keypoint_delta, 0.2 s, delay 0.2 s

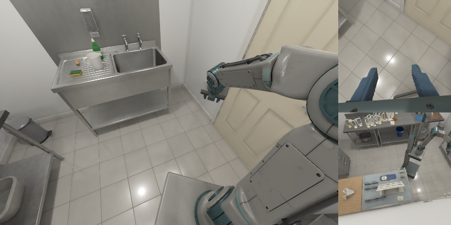R 225 448 490, 20 89 42, 91 0 -42, 54. Base. Camera 746, 0 75 66, 100 0 0

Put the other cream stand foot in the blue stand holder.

R500500500 B609487358
